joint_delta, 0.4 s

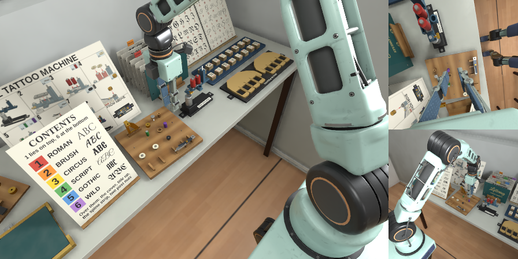R joints 25 37 25 93 -19 54 -83, 555 -65 142, 0 0 -100, -100 1 0, 29. Torso joints 400. Base. Camera 78 279 682, 48 -44 -76, -72 -69 -5

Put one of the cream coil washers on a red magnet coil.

R413525485558479419603500 B500500500
